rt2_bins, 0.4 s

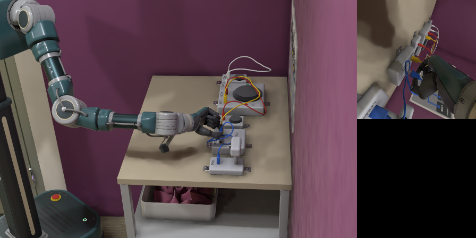R 338 -750 876, 57 -72 -39, 76 64 -6, 5, tips 19 33 107, 18 60 109, 6 45 63, -10 43 56, -22 41 51. Base. Camera -860 -1865 1981, 56 63 -54, 72 -70 -6

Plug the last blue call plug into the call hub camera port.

0 129 127 118 127 129 130 255 128 128 128 128 128 128 128 128 128 128 128 128 128 128 128 128 128 128
